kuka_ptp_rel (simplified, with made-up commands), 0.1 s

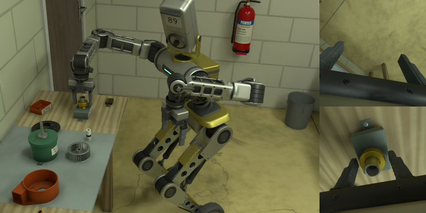R joints 103 37 -98 93 100 -89 0, 475 -163 65, 0 0 -100, -81 58 0, 61. L joints 3 112 15 109 117 -99 23, 331 400 185, 0 0 -100, 0 100 0, 110. Torso joints 220. Base. Camera 1035 1450 1028, -45 -74 -50, -87 50 5

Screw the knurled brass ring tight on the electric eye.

R: PTP_REL {A1 -0.77, A2 0.13, A3 1.09, A4 0.01, A5 -0.53, A6 -0.60, A7 -11.48}
